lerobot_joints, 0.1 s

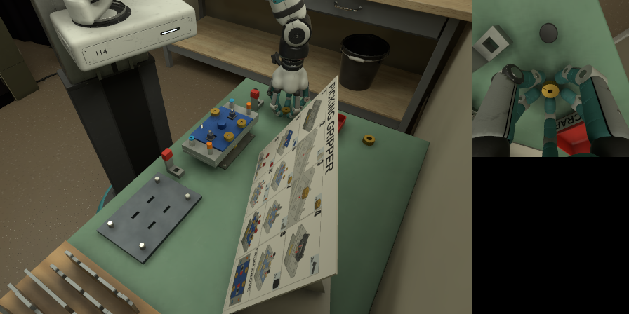R joints -49 45 109 0 26 27, 382 373 15, -1 0 -100, 93 37 -1, 34, tips 0 -25 146, 23 -8 147, 14 20 147, -15 20 146, -24 -8 147. Torso joints 775. Base. Camera 938 -186 636, -57 38 -73, 57 82 -2
{"j1.pos": -49.0, "j2.pos": 45.2, "j3.pos": 108.5, "j4.pos": 0.4, "j5.pos": 26.5, "j6.pos": 27.0, "grip.pos": 21, "thumb_x.pos": 0.0, "thumb_y.pos": -24.8, "thumb_z.pos": 146.1, "index_x.pos": 23.4, "index_y.pos": -7.6, "index_z.pos": 146.7, "middle_x.pos": 14.5, "middle_y.pos": 20.0, "middle_z.pos": 146.6, "ring_x.pos": -14.7, "ring_y.pos": 20.3, "ring_z.pos": 146.4, "little_x.pos": -23.7, "little_y.pos": -7.7, "little_z.pos": 146.6, "t1.pos": 774.7, "forward.pos": 0.0, "left.pos": 0.0, "turn_left.pos": 0.0}

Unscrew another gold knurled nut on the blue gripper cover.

{"j1.pos": -49.0, "j2.pos": 44.6, "j3.pos": 108.8, "j4.pos": 0.4, "j5.pos": 26.8, "j6.pos": 27.0, "grip.pos": 21, "thumb_x.pos": 0.0, "thumb_y.pos": -25.1, "thumb_z.pos": 146.3, "index_x.pos": 23.3, "index_y.pos": -7.7, "index_z.pos": 146.7, "middle_x.pos": 14.9, "middle_y.pos": 20.5, "middle_z.pos": 145.9, "ring_x.pos": -14.0, "ring_y.pos": 20.3, "ring_z.pos": 146.4, "little_x.pos": -24.3, "little_y.pos": -7.9, "little_z.pos": 146.3, "t1.pos": 774.7, "forward.pos": 0.0, "left.pos": 0.0, "turn_left.pos": 0.0}
